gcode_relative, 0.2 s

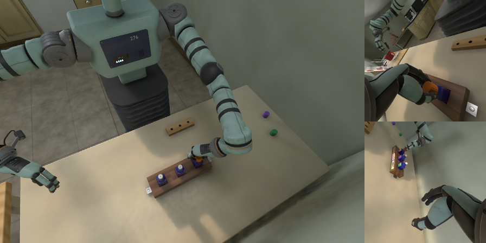R 467 -391 207, 38 -4 -92, 66 71 24, 45, tips 13 10 105, 21 67 105, 5 68 105. L 567 73 108, 0 0 -100, 48 88 0, 22, tips 14 -20 105, 20 -55 106, 5 -55 106. Base. Camera 750 -101 724, -48 26 -83, 46 89 1

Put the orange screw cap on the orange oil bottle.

T1 G91 G1 X0.0 Y0.0 Z0.0 A0.0 B0.0 C0.0 S45.0
T2 G91 G1 X-0.5 Y0.2 Z-0.5 A0.0 B0.1 C12.6 S26.8
T2 M100 (thumb) 0.3 2.9 0.1
T2 M100 (index) 0.2 -3.9 0.1
T2 M100 (middle) 0.0 -4.3 0.1
